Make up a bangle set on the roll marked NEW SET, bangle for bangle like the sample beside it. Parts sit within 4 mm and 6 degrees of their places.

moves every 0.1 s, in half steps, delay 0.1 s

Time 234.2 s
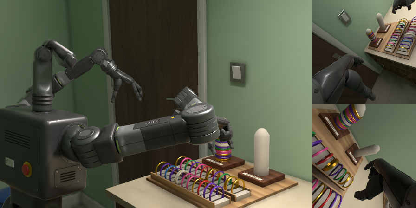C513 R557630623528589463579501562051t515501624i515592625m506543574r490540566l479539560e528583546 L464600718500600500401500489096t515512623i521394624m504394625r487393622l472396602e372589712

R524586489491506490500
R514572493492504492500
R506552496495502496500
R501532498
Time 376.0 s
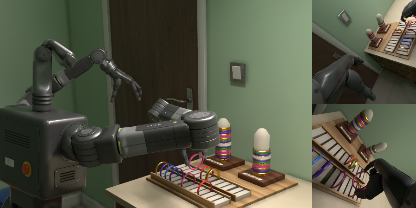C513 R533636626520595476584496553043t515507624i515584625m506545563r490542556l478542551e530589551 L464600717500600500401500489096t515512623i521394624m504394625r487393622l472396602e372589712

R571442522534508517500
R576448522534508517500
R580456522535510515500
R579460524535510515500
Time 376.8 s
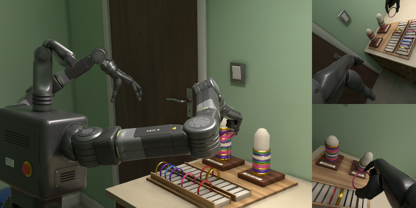C513 R564618638496598521591495540043t515507624i515584625m506545563r490542556l478542551e529591541 L464600717500600500401500489096t515512623i521394624m504394625r487393622l472396602e372589712

R582476527533510514500
R583482530533508514500
R583488530535508515500
R581494529535510515500
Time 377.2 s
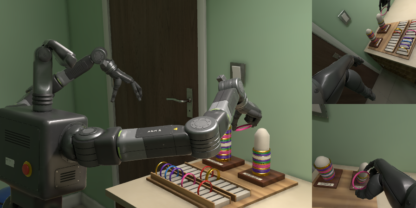C513 R581613645487589543594497534043t515507624i515584625m506545563r490542556l478542551e530592545 L464600717500600500401500489096t515512623i521394624m504394625r487393622l472396602e372589712

R573504527531508514500
R559508524525506509500
R547508518518506508500
R528504512513504506500
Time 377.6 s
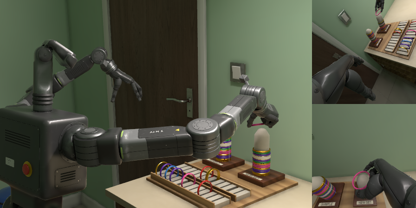C513 R596614650482577561596500529043t515507624i515584625m506545563r490542556l478542551e531596554 L464600717500600500401500489096t515512623i521394624m504394625r487393622l472396602e372589712

R510502507
R499498502503502499500
hold
hold
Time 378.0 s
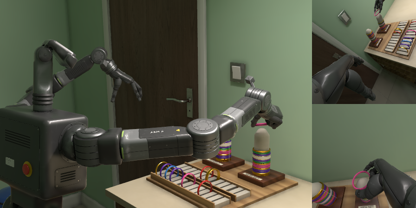C513 R598614652482574565596500527043t515507624i515584625m506545563r490542556l478542551e531597557 L464600717500600500401500489096t515512623i521394624m504394625r487393622l472396602e372589712

hold
hold
R495496502
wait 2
R496496500
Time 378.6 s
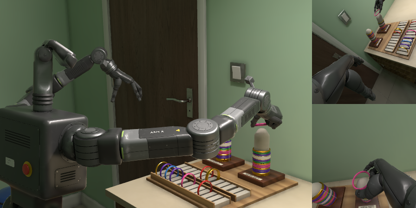C513 R598614652482574565596500527043t515507624i515584625m506545563r490542556l478542551e531597557 L464600717500600500401500489096t515512623i521394624m504394625r487393622l472396602e372589712

hold
hold
R496514498501498498500
R499530497502498496500
R499538497503500499500
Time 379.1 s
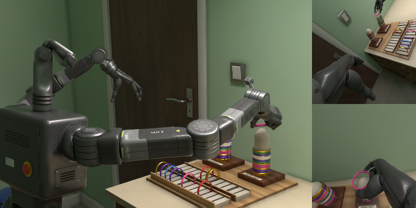C513 R598616652482574564596499528043t515507624i515584625m506545563r490542556l478542551e531598557 L464600717500600500401500489096t515512623i521394624m504394625r487393622l472396602e372589712

R499532497506500501500
R498526495515500505500
R498520490525500507500
R498522488534500508500
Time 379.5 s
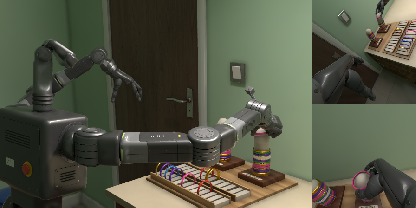C513 R598623652481569570596499528043t515507624i515584625m506545563r490542556l478542551e531602554 L464600718500600500401500489096t515512623i521394624m504394625r487393622l472396602e372589712

R500526491532500507500
R500534496519500506500
R498544499
R496546500502500501500t499511500r500501500
